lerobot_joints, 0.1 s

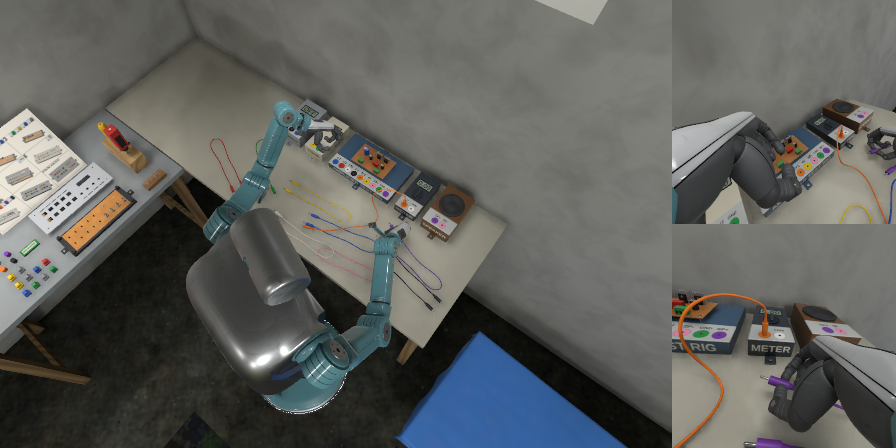R joints 39 0 -47 72 4 -54 72, 571 48 30, 11 49 -87, 98 -22 0, 1, tips 18 34 106, 19 57 108, 7 43 67. L joints 41 33 13 94 58 -100 13, 523 355 265, -1 -50 -87, -100 2 0, 9, tips 17 -30 106, 18 -64 108, 6 -43 74. Torso joints 374. Base. Camera 3 -403 1527, 25 37 -90, 79 -61 -3
{"right_j1.pos": 38.8, "right_j2.pos": 0.4, "right_j3.pos": -46.5, "right_j4.pos": 72.2, "right_j5.pos": 4.2, "right_j6.pos": -54.2, "right_j7.pos": 72.2, "right_grip.pos": 1, "right_thumb_x.pos": 18.3, "right_thumb_y.pos": 34.1, "right_thumb_z.pos": 106.1, "right_index_x.pos": 18.5, "right_index_y.pos": 56.8, "right_index_z.pos": 107.6, "right_middle_x.pos": 6.9, "right_middle_y.pos": 43.3, "right_middle_z.pos": 67.5, "left_j1.pos": 41.2, "left_j2.pos": 33.4, "left_j3.pos": 12.8, "left_j4.pos": 94.3, "left_j5.pos": 58.1, "left_j6.pos": -99.6, "left_j7.pos": 13.2, "left_grip.pos": 10, "left_thumb_x.pos": 17.4, "left_thumb_y.pos": -29.6, "left_thumb_z.pos": 106.0, "left_index_x.pos": 17.6, "left_index_y.pos": -64.2, "left_index_z.pos": 107.5, "left_middle_x.pos": 6.4, "left_middle_y.pos": -43.2, "left_middle_z.pos": 73.7, "t1.pos": 374.4, "forward.pos": 0.0, "left.pos": 0.0, "turn_left.pos": 0.0}

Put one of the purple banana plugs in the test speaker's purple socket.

{"right_j1.pos": 40.2, "right_j2.pos": 1.3, "right_j3.pos": -47.5, "right_j4.pos": 75.4, "right_j5.pos": 4.1, "right_j6.pos": -57.3, "right_j7.pos": 69.6, "right_grip.pos": 0, "right_thumb_x.pos": 18.3, "right_thumb_y.pos": 39.6, "right_thumb_z.pos": 103.6, "right_index_x.pos": 19.5, "right_index_y.pos": 51.8, "right_index_z.pos": 105.1, "right_middle_x.pos": 6.9, "right_middle_y.pos": 43.3, "right_middle_z.pos": 67.4, "left_j1.pos": 41.2, "left_j2.pos": 33.4, "left_j3.pos": 12.8, "left_j4.pos": 94.4, "left_j5.pos": 58.1, "left_j6.pos": -99.6, "left_j7.pos": 13.2, "left_grip.pos": 10, "left_thumb_x.pos": 17.4, "left_thumb_y.pos": -29.4, "left_thumb_z.pos": 106.0, "left_index_x.pos": 17.5, "left_index_y.pos": -63.9, "left_index_z.pos": 107.5, "left_middle_x.pos": 6.3, "left_middle_y.pos": -43.3, "left_middle_z.pos": 73.9, "t1.pos": 374.4, "forward.pos": -0.1, "left.pos": 0.0, "turn_left.pos": 0.0}
